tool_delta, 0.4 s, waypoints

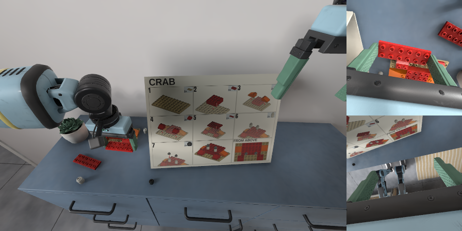R 256 130 203, 0 100 0, 100 0 -5, 110. L -182 375 255, 0 100 1, -99 0 12, 95. Base. Camera 437, 0 68 73, 100 0 0

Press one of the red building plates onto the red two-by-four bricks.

R500500500 L419543502500500497487 B500500500
